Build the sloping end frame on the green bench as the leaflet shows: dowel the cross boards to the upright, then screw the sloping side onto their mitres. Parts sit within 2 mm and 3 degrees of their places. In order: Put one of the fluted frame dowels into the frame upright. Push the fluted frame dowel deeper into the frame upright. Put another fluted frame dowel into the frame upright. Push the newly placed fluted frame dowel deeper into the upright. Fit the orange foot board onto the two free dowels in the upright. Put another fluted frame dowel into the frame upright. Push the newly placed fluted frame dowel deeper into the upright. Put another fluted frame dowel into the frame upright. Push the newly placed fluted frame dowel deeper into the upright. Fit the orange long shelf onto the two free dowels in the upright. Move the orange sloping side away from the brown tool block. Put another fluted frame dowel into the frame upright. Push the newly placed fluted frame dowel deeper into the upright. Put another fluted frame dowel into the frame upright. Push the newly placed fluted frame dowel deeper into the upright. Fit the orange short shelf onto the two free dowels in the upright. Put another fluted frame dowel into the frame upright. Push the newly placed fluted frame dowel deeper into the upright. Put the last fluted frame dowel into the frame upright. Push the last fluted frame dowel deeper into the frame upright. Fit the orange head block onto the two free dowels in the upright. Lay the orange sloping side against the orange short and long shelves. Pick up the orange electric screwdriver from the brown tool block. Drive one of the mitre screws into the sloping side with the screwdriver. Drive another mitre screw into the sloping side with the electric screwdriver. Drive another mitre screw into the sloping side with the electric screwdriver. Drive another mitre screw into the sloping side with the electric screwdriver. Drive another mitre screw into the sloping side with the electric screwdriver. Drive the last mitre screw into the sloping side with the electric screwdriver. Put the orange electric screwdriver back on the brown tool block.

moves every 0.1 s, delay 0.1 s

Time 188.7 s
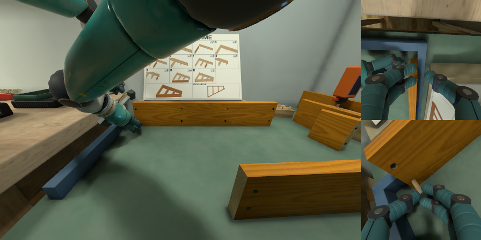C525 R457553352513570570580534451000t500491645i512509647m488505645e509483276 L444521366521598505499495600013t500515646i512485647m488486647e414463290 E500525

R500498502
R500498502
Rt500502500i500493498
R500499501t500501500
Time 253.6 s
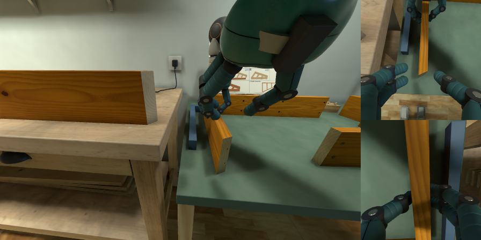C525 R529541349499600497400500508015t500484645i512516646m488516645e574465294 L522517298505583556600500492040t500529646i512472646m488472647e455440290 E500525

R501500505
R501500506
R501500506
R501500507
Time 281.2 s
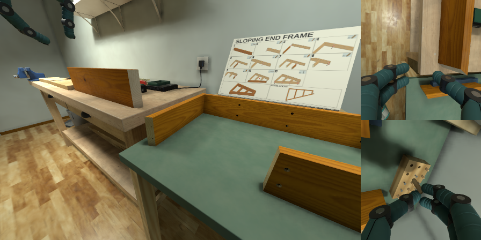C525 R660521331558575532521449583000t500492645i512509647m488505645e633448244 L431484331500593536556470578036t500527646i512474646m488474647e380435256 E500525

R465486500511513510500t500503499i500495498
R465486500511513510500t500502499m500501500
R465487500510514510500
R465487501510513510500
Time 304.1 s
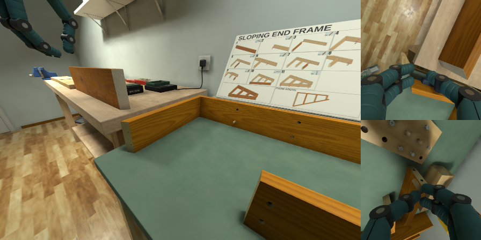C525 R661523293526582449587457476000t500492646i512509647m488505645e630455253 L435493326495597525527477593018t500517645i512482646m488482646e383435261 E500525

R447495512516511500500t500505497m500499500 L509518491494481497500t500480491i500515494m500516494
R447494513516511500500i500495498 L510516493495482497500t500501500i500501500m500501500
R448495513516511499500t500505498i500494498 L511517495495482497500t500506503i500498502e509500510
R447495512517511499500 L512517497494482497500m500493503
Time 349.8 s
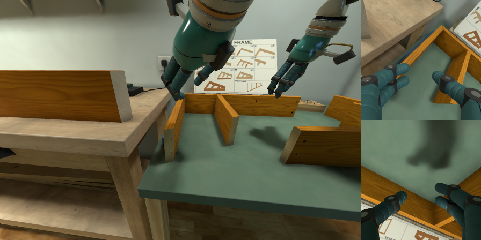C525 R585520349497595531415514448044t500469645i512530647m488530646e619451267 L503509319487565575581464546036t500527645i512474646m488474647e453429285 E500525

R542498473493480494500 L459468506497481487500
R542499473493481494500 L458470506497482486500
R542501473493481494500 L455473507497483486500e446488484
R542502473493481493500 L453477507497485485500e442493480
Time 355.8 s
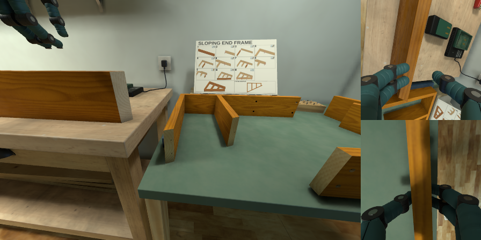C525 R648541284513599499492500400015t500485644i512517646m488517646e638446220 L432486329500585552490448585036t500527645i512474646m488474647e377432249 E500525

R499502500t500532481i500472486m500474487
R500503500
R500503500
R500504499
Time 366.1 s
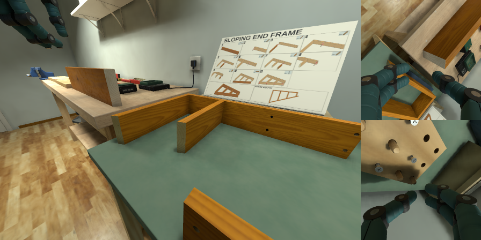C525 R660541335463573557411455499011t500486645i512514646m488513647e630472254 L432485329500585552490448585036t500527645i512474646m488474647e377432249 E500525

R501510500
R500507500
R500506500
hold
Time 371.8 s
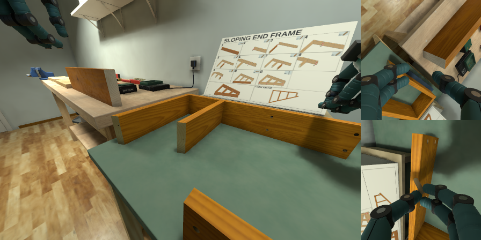C525 R591523322517588544459547422000t500493645i512511647m488505646e628440247 L432486329499585552490448585036t500527645i512474646m488474647e377432249 E500525

R480519505500488485500
R479518506500487485500e475502536
R479518505500487486500
R480518505500488486500
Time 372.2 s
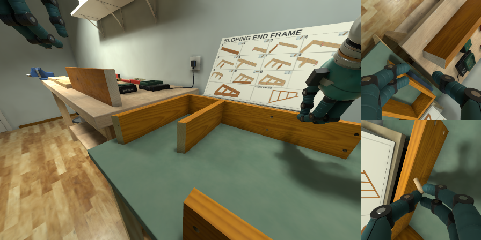C525 R582531324527584548485552416000t500493645i512511647m488505646e619441263 L432485329499585552490448585036t500527645i512474646m488474647e377432249 E500525

R480519505500488485500
R478519506500487485500
R477519506500487486500
R478518507500489487500e464512527
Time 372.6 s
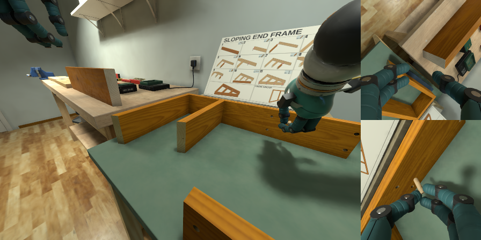C525 R573539326535577554513553416000t500493645i512511647m488505646e607445277 L432485329499585552490448585036t500527645i512474646m488474647e377431249 E500525

R480518508500490488500
R489516511500492491500
R500517513500496495500
R506514512500498498500
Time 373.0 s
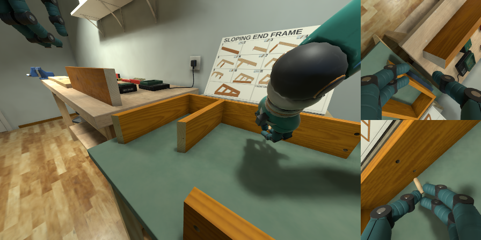C525 R565546330539571559534548419000t500493645i512511647m488505646e594450286 L432485329499585552490448585036t500527645i512474646m488474647e378431249 E500525

R507510509
R505506505
hold
R500500501
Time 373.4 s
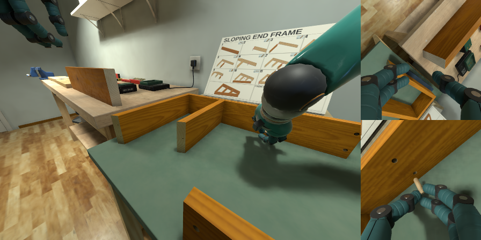C525 R568551334539570560537548420000t500493645i512511647m488505646e593454287 L432485329500585552490448585036t500527645i512474646m488474647e377431249 E500525

hold
R500500500
R501500501500501500500
R502500502
R502500503500502499500
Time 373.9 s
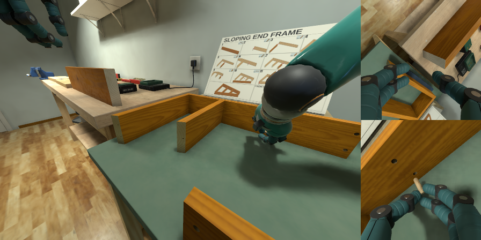C525 R568551335540570560536548420000t500493645i512511647m488505646e593454287 L432485329500585552490448585036t500527645i512474646m488474647e377431249 E500525

R503501503
hold
hold
hold
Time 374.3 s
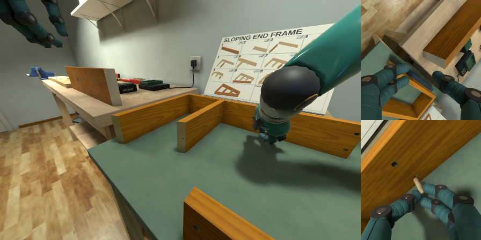C525 R569551336541570559535547419000t500493645i512511647m488505646e593455287 L432485329500585552490448585036t500527645i512474646m488474647e377432249 E500525

R502500501501501500500
R503500502
R503501503
R502502502
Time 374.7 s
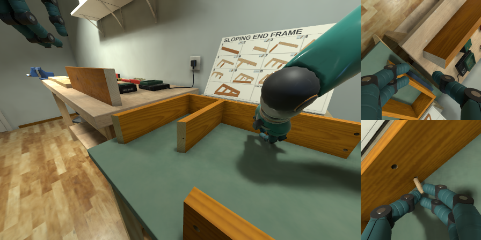C525 R570551336542569559534548419000t500493645i512511647m488505646e593455287 L432485329500585552490448585036t500527645i512474646m488474647e377432249 E500525

R501503501
R501504502
R501504502
R501503502
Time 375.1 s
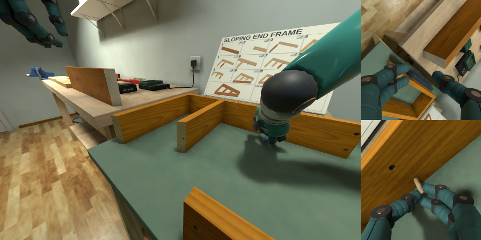C525 R570553337542569559534548419000t500493645i512511647m488505646e593456287 L432485329500585552490448585036t500527645i512474646m488474647e377431249 E500525

R502501502
R502500502
R502499502
hold
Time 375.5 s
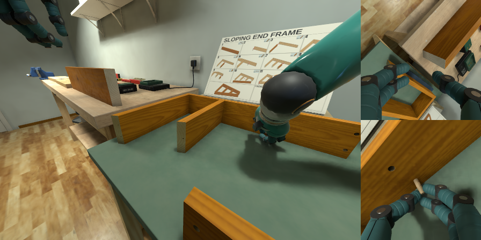C525 R571553338542569559534548419000t500493645i512511647m488505646e593456287 L432485329500585552490448585036t500527645i512474646m488474647e377432249 E500525

R502499502
R502499502t500504498
hold
Rt500504498i500495499m500499499
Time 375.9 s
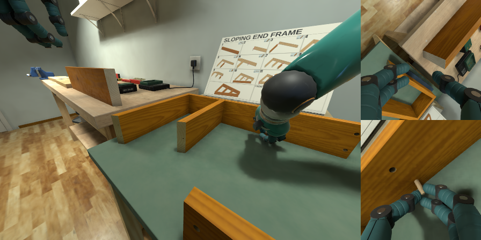C525 R571553338542569559534548419000t500494645i512512647m488505646e594456287 L432485329500585552490448585036t500527645i512474646m488474647e377432249 E500525

Rt500504498m500498499
hold
Rt500507496i500492497m500496498
R501499500t500517490i500483493m500488494
R500499499i500484493
Rt500505498i500495498m500497499
Rt500498501i500501500m500504501
Rt500497500i500503500m500505501
Rt500496500i500504500m500506501
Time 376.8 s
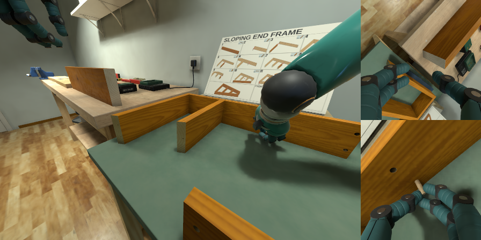C525 R571553338542569559534548419000t500494645i512512647m488503645e594456287 L432485329500585552490448585036t500527645i512474646m488474647e377431249 E500525

Rt500495500i500505500m500506501
R500501500t500492501i500503500m500507501
Rt500494501i500500499m500506501
hold
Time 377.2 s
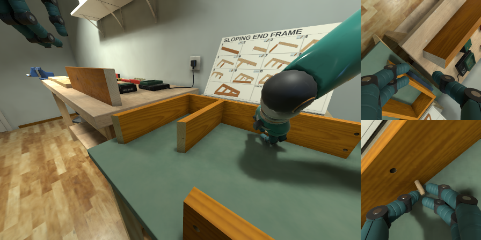C525 R571553338542569559534548419007t500488645i512516647m488510646e594456287 L432485329500585552490448585036t500527645i512474646m488474647e377431249 E500525

hold
R499500499i500499500
R497500496m500501500e496497501
R494500493
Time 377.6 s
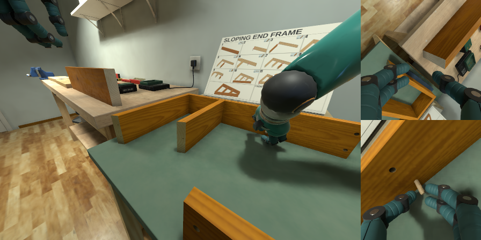C525 R571553338542569559534548419012t500485645i512515646m488514646e594456287 L432485329500585552490448585036t500527645i512474646m488474647e377432249 E500525

R492499492500498500500
R493501494499496500500
R495500498500492499500
R496499502500489498500
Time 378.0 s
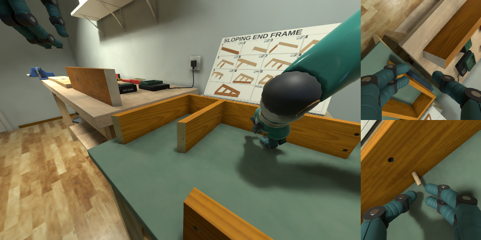C525 R568553335539569561538548421012t500485645i512515646m488514646e592456287 L432486329500585552490448585036t500527645i512474646m488474647e377432249 E500525

R496499503500488498500
R497499503500488498500
R498500502
R499499501500498500500
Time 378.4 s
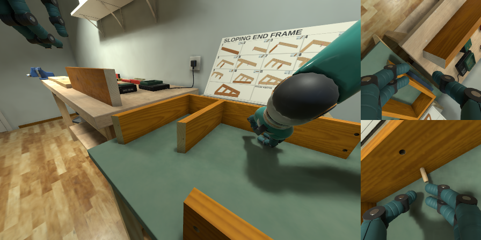C525 R566553336531568567552546429012t500485645i512515646m488514646e594455286 L432485329500585552490448585036t500527645i512474646m488474647e377432249 E500525

hold
R500500500
hold
R502500501
R503500502
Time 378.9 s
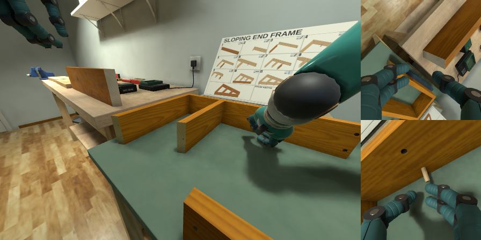C525 R566552336530568567553546429012t500485645i512515646m488514646e595454286 L432485329500585552490448585036t500527645i512474646m488474647e377432249 E500525

R503500503
R504500504
R505500506
R506499508
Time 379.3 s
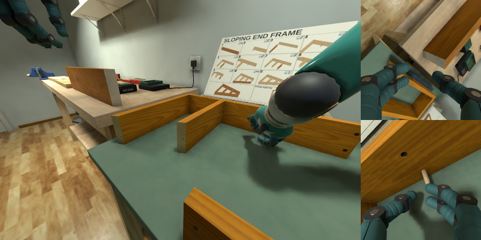C525 R567553338530568567553546429013t500485645i512515646m488514646e595454286 L432485329500585552490448585036t500527645i512474646m488474647e377432249 E500525

R508499510e508503496
R510499512e511505495
R511499512i500498501
R512499513
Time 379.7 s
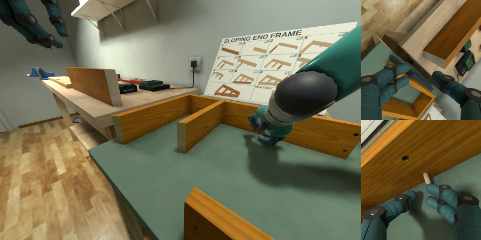C525 R568553339529569566552546428013t500485645i512516646m488514646e598456285 L432486329500585552490448585036t500527645i512474646m488474647e378432249 E500525

R512498514i500498502
R512498514
Ri500497502
hold
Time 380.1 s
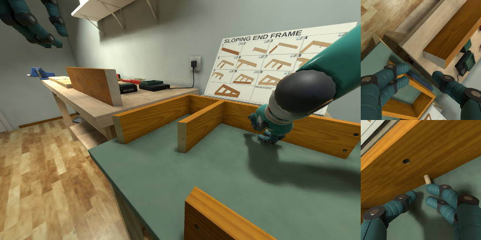C525 R569553340529570565552546428013t500485645i512516646m488514646e599456285 L432485329500585553490448585036t500527645i512474646m488474647e378432249 E500525

Ri500496502
hold
Ri500495501
R509500510i500495501
R505500506
R500501500i500495501
R495500494
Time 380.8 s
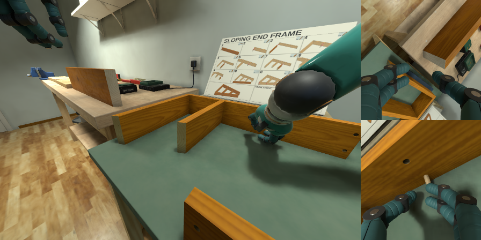C525 R569552340530569566552546428013t500485645i512515648m488514646e598456285 L432485329500585552490448585036t500527645i512474646m488474647e378432249 E500525

R489489488
R486475484i500500499e499482498
R490462488i500502499e502472493
R495455493i500503499e507467488
